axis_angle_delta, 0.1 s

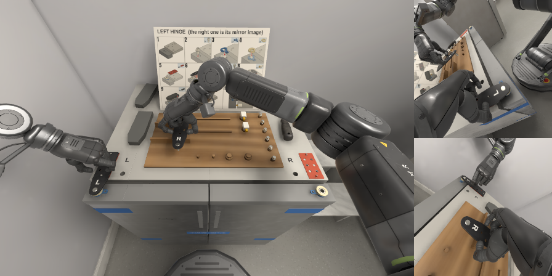R 487 87 68, 0 0 -100, 0 100 0, 25, tips 17 19 107, 16 75 108, 6 45 63, -10 43 56, -22 42 51. L 379 319 19, 1 -2 -100, -3 100 -2, 22, tips 17 -21 107, 16 -73 108, 7 -43 71, -10 -40 63, -21 -39 58. Base. Head 0 43. Camera 131 3 464, 65 0 -76, 0 -100 0

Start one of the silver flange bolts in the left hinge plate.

right position: -1.6 -5.8 0.0; rotation: -0.54 0.80 0.25 0.4; gripper: 1.1; thumb: 0.0 1.0 -0.4; index: 0.2 -1.1 -0.3; middle: 0.0 0.0 0.0; ring: 0.0 -0.1 0.1; little: 0.0 0.0 0.0
left position: 1.3 -2.6 2.2; rotation: -0.01 0.01 1.00 4.5; gripper: 1.4; thumb: 0.0 -0.4 -0.1; index: 0.0 0.1 -0.1; middle: 0.0 -0.1 0.3; ring: 0.0 0.0 0.3; little: 0.0 0.0 0.3
base: 0.0 0.0 0.0
